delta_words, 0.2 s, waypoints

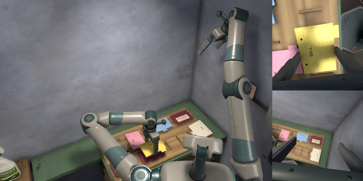R 371 638 1176, -31 86 42, 85 4 53, 128. L 36 1202 968, 0 100 1, 44 1 -90, 102. Base. Camera 1289, -3 61 79, 100 5 0

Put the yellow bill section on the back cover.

R right 1 L left 14 down 11 near 6 cw 1 close 10 B500500500
